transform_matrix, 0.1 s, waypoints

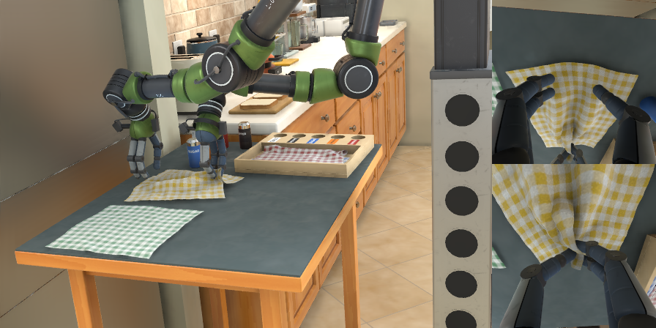R 476 6 41, 0 0 -100, -4 -100 0, 0, tips 0 -5 142, 12 6 145, -12 8 145. L 660 5 48, 1 1 -100, -3 -100 -1, 57, tips 0 38 145, 12 -37 147, -12 -36 146. Base. Camera -188 1393 525, 37 -88 -29, -93 -36 -9
right matrix: 0.999 -0.039 -0.002 0.476 -0.039 -0.999 0.003 0.006 -0.002 -0.003 -1.000 0.041; gripper: 0.000; thumb: 0.000 -0.005 0.142; index: 0.012 0.006 0.145; middle: -0.012 0.008 0.145
left matrix: 1.000 -0.029 0.008 0.660 -0.029 -1.000 0.006 0.005 0.008 -0.007 -1.000 0.048; gripper: 0.057; thumb: 0.000 0.038 0.145; index: 0.012 -0.037 0.147; middle: -0.012 -0.036 0.146
base: 0.000 0.000 0.000

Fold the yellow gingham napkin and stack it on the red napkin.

right matrix: 0.999 -0.039 -0.002 0.475 -0.039 -0.999 0.003 0.006 -0.002 -0.003 -1.000 0.058; thumb: 0.000 0.003 0.139; index: 0.012 -0.001 0.141; middle: -0.012 -0.001 0.141
left matrix: 1.000 -0.029 0.008 0.659 -0.029 -1.000 0.006 0.005 0.007 -0.007 -1.000 0.047; middle: -0.012 -0.037 0.146
